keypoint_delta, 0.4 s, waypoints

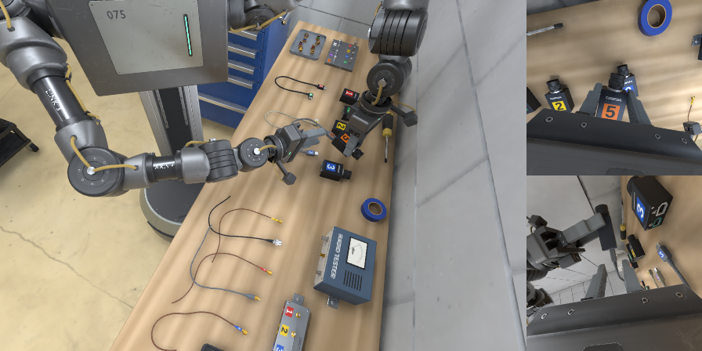R 203 511 467, 88 11 46, -15 99 4, 28. L 300 513 443, 2 99 -12, -69 -7 -72, 43. Camera 609, 9 83 54, 99 -11 0

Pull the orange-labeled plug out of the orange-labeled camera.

R528506518501497498502497498 L500500500507500508493498493
